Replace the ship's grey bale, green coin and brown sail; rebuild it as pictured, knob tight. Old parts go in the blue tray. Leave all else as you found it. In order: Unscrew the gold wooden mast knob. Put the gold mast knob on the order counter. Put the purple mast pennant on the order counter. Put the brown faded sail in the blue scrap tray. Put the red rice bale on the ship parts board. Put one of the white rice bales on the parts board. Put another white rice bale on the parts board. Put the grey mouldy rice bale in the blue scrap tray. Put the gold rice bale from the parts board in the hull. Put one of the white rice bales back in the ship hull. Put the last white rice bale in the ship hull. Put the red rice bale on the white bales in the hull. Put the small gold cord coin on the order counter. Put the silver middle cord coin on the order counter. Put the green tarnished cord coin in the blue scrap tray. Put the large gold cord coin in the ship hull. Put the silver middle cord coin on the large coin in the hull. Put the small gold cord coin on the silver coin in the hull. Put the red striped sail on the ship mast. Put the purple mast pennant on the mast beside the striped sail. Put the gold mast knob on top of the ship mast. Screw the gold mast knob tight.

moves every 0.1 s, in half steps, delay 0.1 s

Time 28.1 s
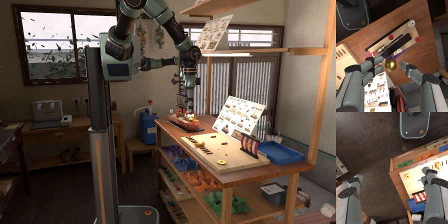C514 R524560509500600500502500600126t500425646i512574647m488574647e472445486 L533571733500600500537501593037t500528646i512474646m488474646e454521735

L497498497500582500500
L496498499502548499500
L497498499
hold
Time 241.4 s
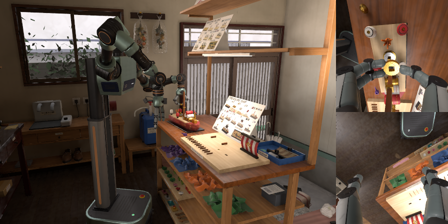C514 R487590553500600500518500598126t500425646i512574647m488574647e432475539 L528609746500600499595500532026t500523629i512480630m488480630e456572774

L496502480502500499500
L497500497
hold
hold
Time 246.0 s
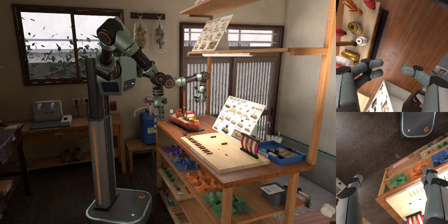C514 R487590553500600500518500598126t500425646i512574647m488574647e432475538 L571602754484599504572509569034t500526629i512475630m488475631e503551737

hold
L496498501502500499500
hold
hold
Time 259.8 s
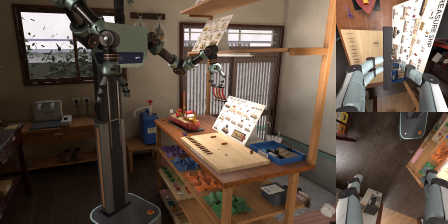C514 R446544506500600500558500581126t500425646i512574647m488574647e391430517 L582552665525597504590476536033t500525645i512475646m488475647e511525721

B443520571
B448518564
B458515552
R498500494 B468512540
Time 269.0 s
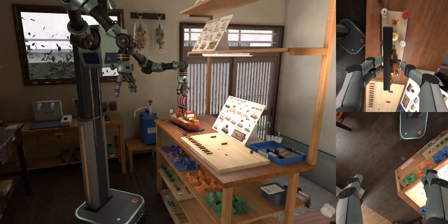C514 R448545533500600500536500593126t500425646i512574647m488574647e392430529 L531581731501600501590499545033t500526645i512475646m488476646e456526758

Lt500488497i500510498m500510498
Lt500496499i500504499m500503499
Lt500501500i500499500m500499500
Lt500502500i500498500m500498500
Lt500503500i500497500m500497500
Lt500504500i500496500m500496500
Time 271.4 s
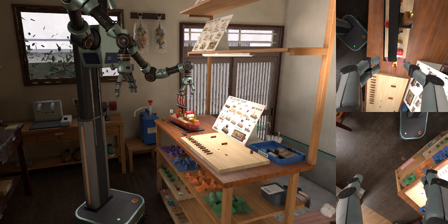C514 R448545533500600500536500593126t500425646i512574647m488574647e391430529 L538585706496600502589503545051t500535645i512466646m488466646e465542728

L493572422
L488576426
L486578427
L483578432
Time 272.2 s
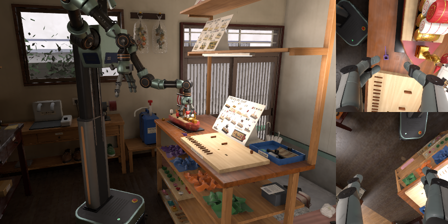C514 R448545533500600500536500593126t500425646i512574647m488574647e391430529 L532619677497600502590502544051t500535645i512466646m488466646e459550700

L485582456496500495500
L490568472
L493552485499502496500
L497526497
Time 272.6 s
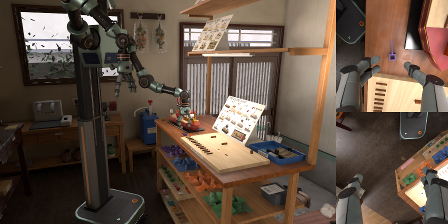C514 R448545533500600500536500593126t500425646i512574647m488574647e391430529 L530634670499600500590501544051t500535646i512466646m488466646e459549694

L496508501
hold
hold
hold
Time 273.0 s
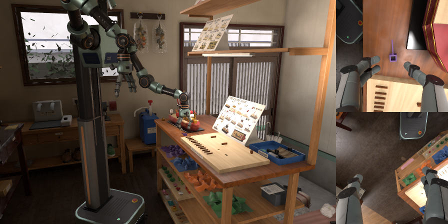C514 R448545533500600500536500593126t500425646i512574647m488574647e391430529 L530635669500600500590500543051t500535645i512466646m488466646e459549694

hold
L501498502
L501500504
hold
L499498503
hold
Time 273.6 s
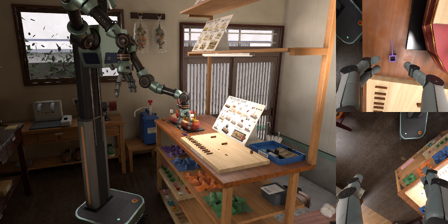C514 R448545533500600500536500593126t500425646i512574647m488574647e391430529 L530635670500600500590500543051t500535645i512466646m488466646e460549694

hold
L503522501499486498500
L505544503499476498500
L503552503500482500500
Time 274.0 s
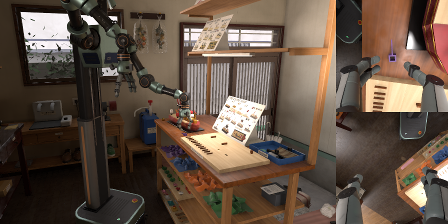C514 R448545533500600500536500593126t500425646i512574647m488574647e391430529 L531638670500600500587500549051t500535646i512466646m488466646e463547693

L501544502
L498528501
L498506501499500498500
hold
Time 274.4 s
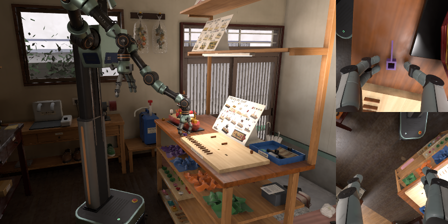C514 R448545533500600500536500593126t500425646i512574647m488574647e391430529 L531646670500600500585500553052t500535645i512466646m488466646e468543690

hold
hold
hold
Lt500495500i500505500m500505500
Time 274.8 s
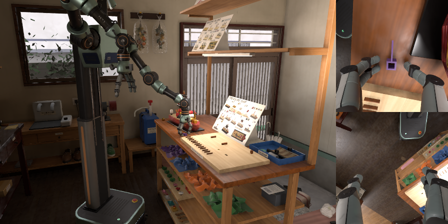C514 R448545533500600500536500593126t500425646i512574647m488574647e391430529 L531646670501600500584500554052t500535646i512466646m488466646e468544690

hold
Lt500495500
Lt500495500i500505500m500504500
Lt500495500i500505500m500504500
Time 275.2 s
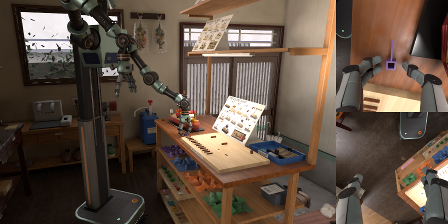C514 R448545533500600500536500593126t500425646i512574647m488574647e391430529 L531646670500600500584500554042t500530646i512471646m488471646e468544690

Lt500495500i500505500m500504500
Lt500495500i500505500m500504500
Lt500495500i500505500m500504500
Lt500495500i500505500m500504500
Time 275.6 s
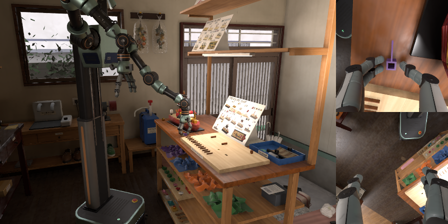C514 R448545533500600500536500593126t500425646i512574647m488574647e391430529 L531646670500600500584500554031t500524646i512476646m488475646e468544690

Lt500495500i500505500m500504500
Lt500495500i500505500m500504500
Lt500495500i500505500m500504500
Lt500495500i500505500m500504500
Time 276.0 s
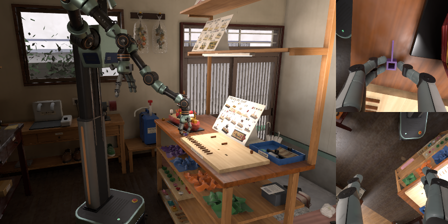C514 R448545533500600500536500593126t500425646i512574647m488574647e391430529 L531646670501600500584500554020t500518646i512482646m488480646e468544690

Lt500499500i500502500m500504500
Lt500497499m500501500
Lt500493497i500505498m500504499
Lt500489496i500508497m500506498
Lt500489495m500507497
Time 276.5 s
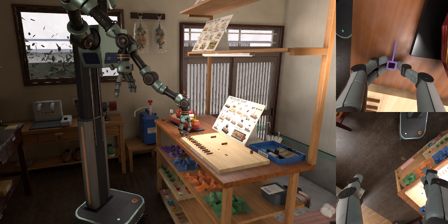C514 R448545533500600500536500593126t500425646i512574647m488574647e391430529 L531646670501600500584500554017t500516646i512483647m488481647e468544690

L499488503t500489496i500509497m500508497
L499468504498500501500
L500446513
L501426523497502503500
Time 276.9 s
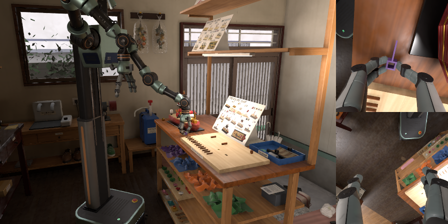C514 R448545533500600500536500593126t500425646i512574647m488574647e391430529 L532642670500600499584500554016t500515645i512484647m488482646e463547693

L500412532495504504500
L501404540
L499404540497502503500
L498402543497502505500
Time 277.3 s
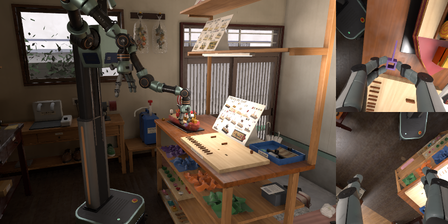C514 R448545533500600500536500593126t500425646i512574647m488574647e391430529 L532624677499600497585502552016t500515645i512484647m488482646e458551703

L496404546497504503500
L494406546499504503500
L491408549
L491406556499502503500
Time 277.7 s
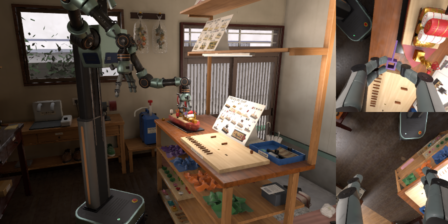C514 R448545533500600500536500593126t500425646i512574647m488574647e391430529 L531604686497600496587505550015t500515645i512484647m488482646e457550715

L492412558
L494412563500504500500
L493418566
L494422570502504499500
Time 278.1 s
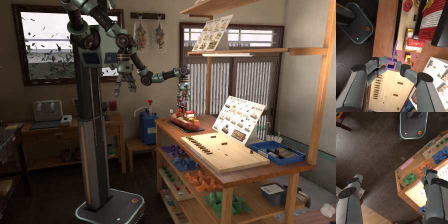C514 R448545533500600500536500593126t500425646i512574647m488574647e391430529 L530585698497600496588504548015t500515645i512484647m488482646e460544731

L496426575
L498430581502502499500
L500438582502502499500
L503446583503502497500
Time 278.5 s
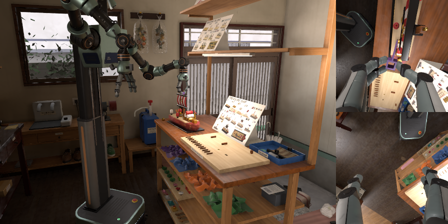C514 R448545533500600500536500593126t500425646i512574647m488574647e391430529 L530570714498600497588503547015t500515645i512484647m488482646e461531750

L504458575503502497500
L503472560503502497500
L503484539
L499494517
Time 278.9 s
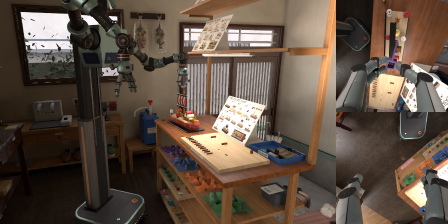C514 R448545533500600500536500593126t500425646i512574647m488574647e392430529 L531563728500600499589500545015t500515645i512484647m488482646e460518762

hold
hold
hold
hold
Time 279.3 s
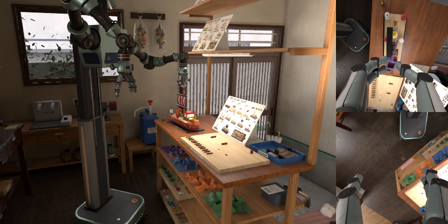C514 R448545533500600500536500593126t500425646i512574647m488574647e392430529 L532563729500600499589500546015t500515645i512484647m488482646e460517763

hold
L494498500
Li500510496
L496498499
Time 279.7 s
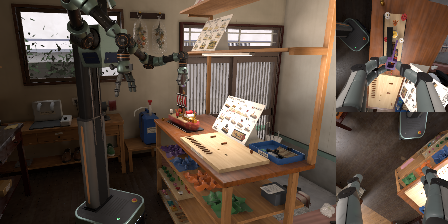C514 R448545533500600500536500593126t500425646i512574647m488574647e392430529 L531563729500600499589500545015t500515645i512484647m488482646e460517763

hold
hold
L503506508501490502500
L506514513501478504500
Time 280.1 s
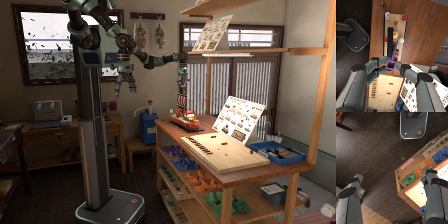C514 R448545533500600500536500593126t500425646i512574647m488574647e392430529 L532563730500600500588500548015t500515645i512484646m488482646e460517763

L510520516501472504500
L510522516503472503500
L505526509503482501500
L499528503
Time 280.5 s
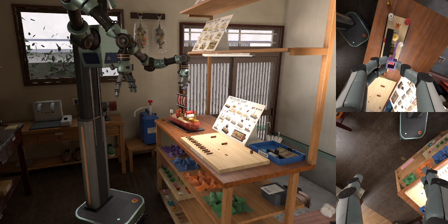C514 R448545533500600500536500593126t500425646i512574647m488574647e392430529 L534568732497600501578502563015t500515645i512484646m488482646e461522759

L496524501
L496518501
L498516501
L497516499500502500500
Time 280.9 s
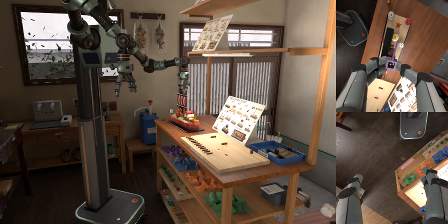C514 R448545533500600500536500593126t500425646i512574647m488574647e391430529 L534573733497600501578502563015t500515645i512484646m488482646e460524757

L497520499500504500500
L498520501500506500500
L496512501
L496502501
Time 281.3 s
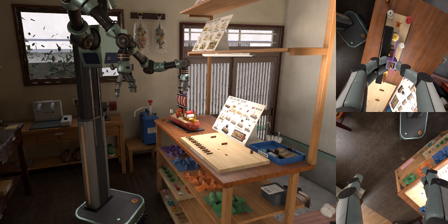C514 R448545533500600500536500593126t500425646i512574647m488574647e392430529 L534577732497600501580502560015t500515645i512484646m488483646e460526756

hold
hold
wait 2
L500498500
hold
